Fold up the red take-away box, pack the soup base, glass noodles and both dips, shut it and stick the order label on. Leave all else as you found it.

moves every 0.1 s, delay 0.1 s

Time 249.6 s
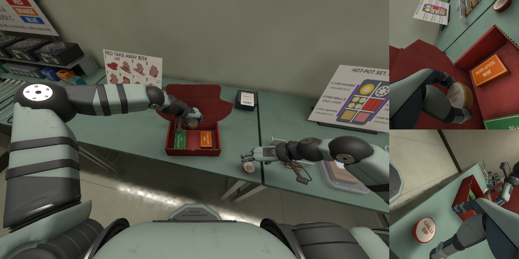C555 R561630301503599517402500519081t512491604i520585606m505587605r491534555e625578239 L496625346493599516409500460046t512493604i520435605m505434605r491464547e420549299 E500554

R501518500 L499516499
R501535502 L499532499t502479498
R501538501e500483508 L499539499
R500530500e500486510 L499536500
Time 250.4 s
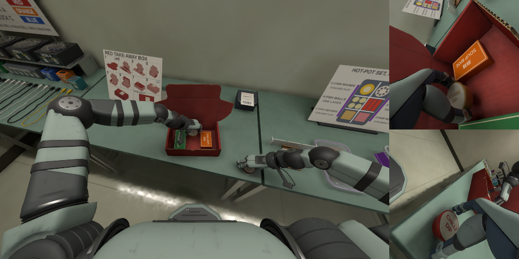C555 R561650301503599517402500519081t512491604i520585606m505587605r491534555e624571244 L496646346493599516408500460046t511493604i520435605m506434605r491464547e422561303 E500554

L499510499
hold
hold
hold
hold
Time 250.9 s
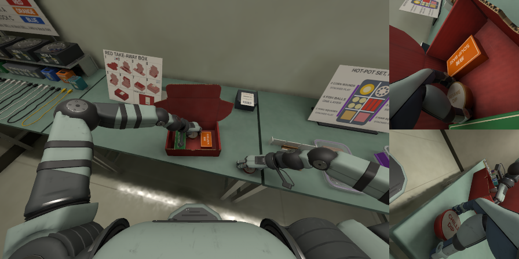C555 R561650302503599517402500519081t512491604i520585606m505587605r491534555e624570245 L496650346494599516409500460046t513493605i520435605m506434605r491464547e422564304 E500554

hold
R498498499
hold
R499499498
hold
L500498498
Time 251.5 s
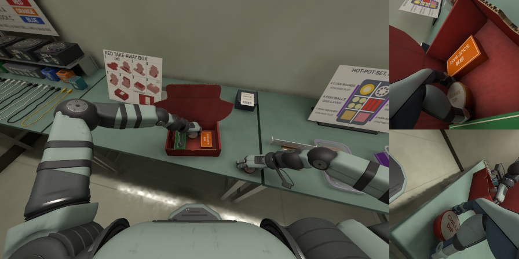C555 R561650302503599517402500519081t512491604i520585606m505587605r491534555e624570245 L496650346494599516409500460046t513493605i520435605m506434605r491464547e422564304 E500554

Rt500504501i500501500m500499500 Lt501484499i499507499m500508498
Rt500507501i500498500m500495500 L499499499t500495500i500502500m500503500
Lt500501500i500499500m500499500
Rt500504500i500497500m500495500
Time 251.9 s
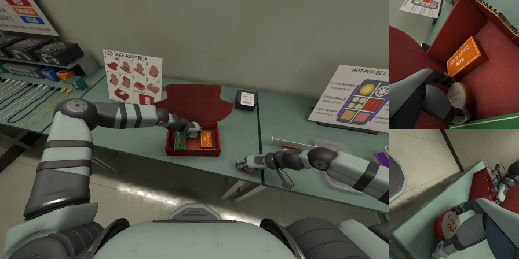C555 R561650301503599517402500519078t512495605i520584606m505585605r491534555e624570245 L496649346493599516409500460047t513494605i520435605m506434606r491464547e422564304 E500554

Rt500503500i500497500m500495500 Li500499500m500499500
Rt500503500i500497500m500495500 Lt500501500i500499500
Rt500503500i500497500m500495500 Lt500503500i500497500m500497500
Rt500503500i500497500m500495500 Lt500507500i500490500m500491499r500501502
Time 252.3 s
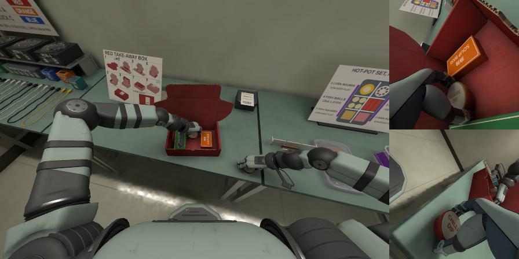C555 R561650301503599517402500519067t512500605i520580606m505579605r491534555e624570245 L496650346494599516409500460050t513496605i520433605m506432606r491464547e422564304 E500554

Rt500503500m500495500 Lt500509500i500486500m500489500r501502505
Rt500503500i500498500m500495500 Lt500508499i500487499m500493499r501502506
Rt500503500i500498500m500495500 Li500491499m500497500r500501505
Rt500503500i500498500m500495500 Lr500501503
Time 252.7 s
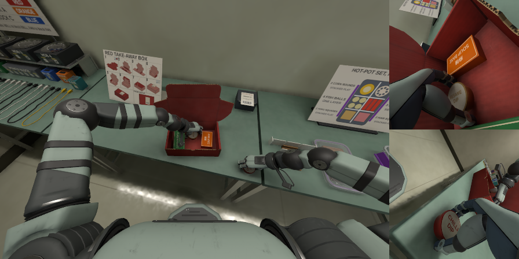C555 R561650301503599517402500519059t512503605i520577606m505572605r491534555e624570245 L496650346493599516409500460069t513503605i520420605m506422605r492466551e422564304 E500554

Rt500503500i500498500m500495500 Li500498500r500500502
Rt500503500i500498500m500495500 Li499500500
Rt500499500i500498500m501500500 Lt500500501i500502500r500500501
Ri500498500 Lt500499500i500504500
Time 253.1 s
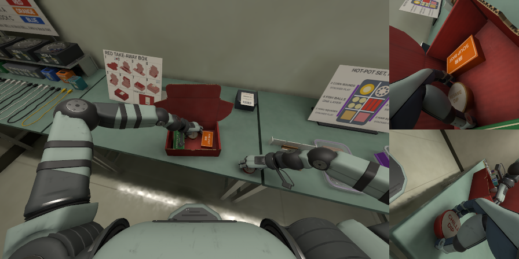C555 R561650301503599517402500519053t513506605i519575606m505568606r491534555e624570245 L496650346493599516409500460073t513505604i520416605m506421605r492466555e422564304 E500554

Ri500498500 Lt500498500i500504500
Rt500499500i500498500 Lt500497500
Ri500497500m499500500 Lt500497500i500502500
Lt500497500
Rt500499500i500497500 Lt500497500
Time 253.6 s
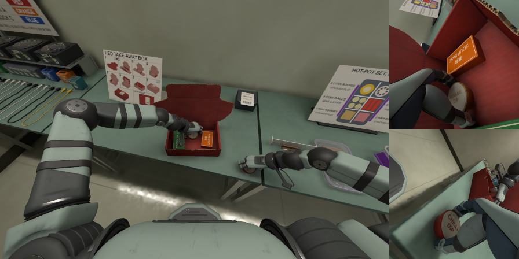C555 R561650302503599517402500519053t512504605i519571606m506569606r491534555e624570245 L496650346493599516409500460068t513502604i519421605m506421605r492466555e422564304 E500554

Ri500497500
Ri500496500
Rt500499500i500496500
Ri500495500
Rt500503500i500498499m500498499
Rt501512500i500496499m500494499r500500498
Rt501521499i500493499m500491498
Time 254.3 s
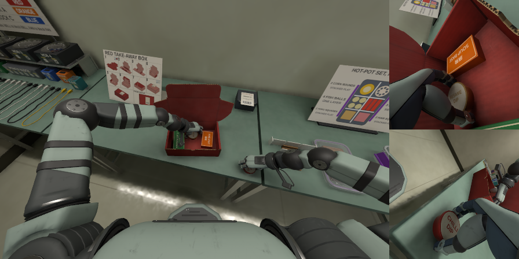C555 R561650301503599517402500519052t512502605i520566606m505568605r491534555e624570245 L496650346493599516409500460065t513500604i520422605m506421605r492466555e422564304 E500554

Rt501520498i499490498m500492498r500500497
Rt501520498i499487498m500490498
Ri499486498m500489498r500500498
Rr500500498
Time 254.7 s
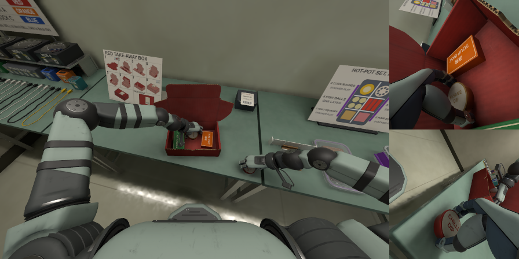C555 R561650301503599517402500519046t512507605i520566605m505566605r491534553e624570245 L496650346493599516409500460065t513500604i520422605m506421605r492466555e422564304 E500554

Rr500500498
R499495499 L499495499
R499477499r500500498 L499476499
R496459501 L499454499e494475493
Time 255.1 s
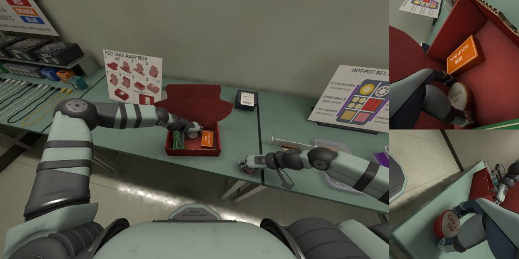C555 R561649301503599517402500519046t512507605i521565605m505565605r492534550e624570245 L496649346493599516409500460065t513500604i520422605m506421605r492466555e422564304 E500554

R486454505 L499442498e493469490
R476459510500501499500t502520498r500501498e492458525 L495443497e494469489
R465468515500502499500 L481450496498502500500e483473484
R457476517500502500500 L466459494496505499500
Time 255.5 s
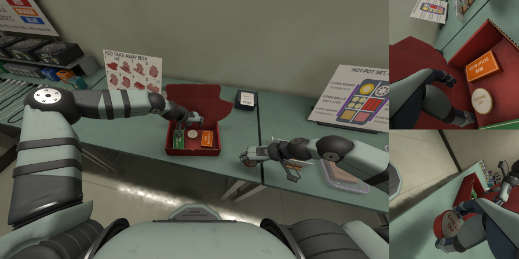C555 R555632305503598517402500520046t512507605i521565605m505565605r491534549e623564247 L495628346493598516409501460065t513500604i520422605m506421605r492466555e419551300 E500554

R453481519500502500500 L455466491496507499500
R453483518r500501499 L450470490496507499500
R453486519501502501500 L450471489495507499500
R454489519501502501500 L451472489495507499500
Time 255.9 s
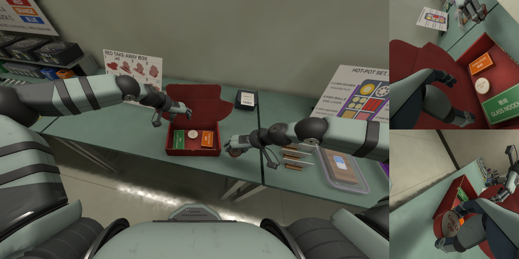C555 R537624312505599516402501522046t513507605i521565606m505564605r491535547e612545265 L479613342496599511405500467065t513500604i520422605m506421605r492466555e405544289 E500554

R453492520501502500500 L451472489495507499500
R453495520501502500500 L451472490495508499500e480497477
R453499519 L450472490495508499500
R453502519500502501500 L454473490495507499500
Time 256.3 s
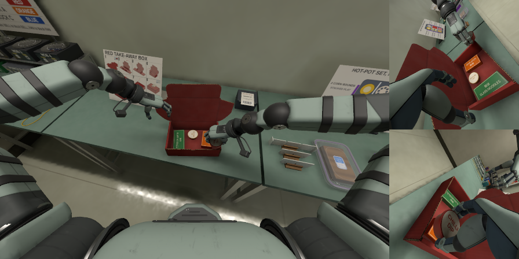C555 R520621319505598517403501524046t513507605i521565606m505564605r491536546e593536282 L461602338499600506403500476065t513500604i520422605m506421605r492466555e394542278 E500554

R453505520 L471482493
R457507518501502501500
R474505511
R492501503
